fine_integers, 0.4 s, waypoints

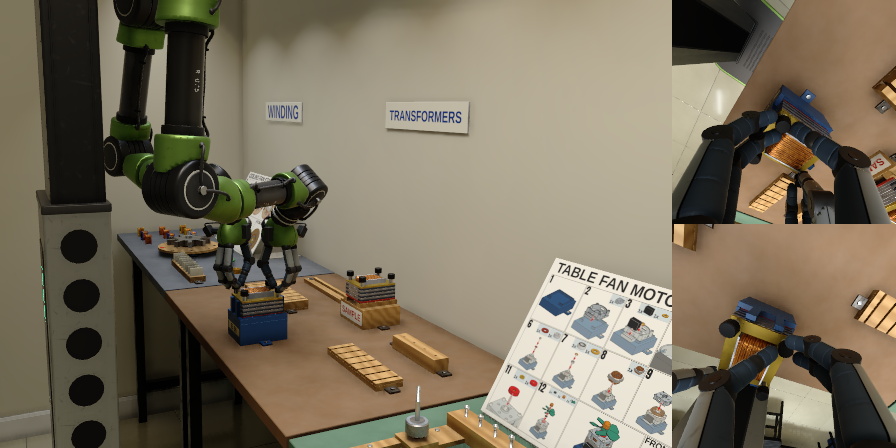R 304 -29 949, -3 -4 -100, 48 -88 2, 11, tips 0 -15 144, 12 10 145, -12 16 147. L 225 33 947, 1 -6 -100, 86 52 -2, 11, tips 0 16 144, 12 -16 147, -12 -9 146. Base. Camera -217 -1375 1340, 44 88 -17, 90 -44 2
30351,-2931,94872,30170,7754,-622,1103,0,-1503,14354,1152,981,14465,-1152,1641,14676,22495,3264,94689,15211,27012,-716,1146,0,1609,14350,1152,-1562,14650,-1152,-931,14565,0,0,0

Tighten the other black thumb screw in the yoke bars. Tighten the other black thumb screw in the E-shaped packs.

30211,-2868,94875,27239,14978,-634,1209,0,-1660,14515,1152,1428,14694,-1151,1152,14675,22504,3406,94672,8209,29799,-359,1378,0,2024,14560,1152,-1062,14650,-1151,-1152,14677,0,-4,-2
